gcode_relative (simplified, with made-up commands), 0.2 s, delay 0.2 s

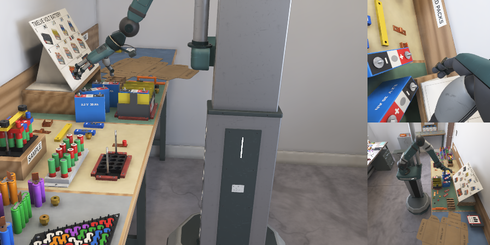R 0 574 974, 30 23 -93, -53 84 3, 96, tips 16 -22 117, 21 116 118, 4 117 119. Base. Camera -1572 186 1431, 93 2 -37, 4 -100 4

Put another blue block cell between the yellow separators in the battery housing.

G91 G1 X2.0 Y-0.5 Z-14.2
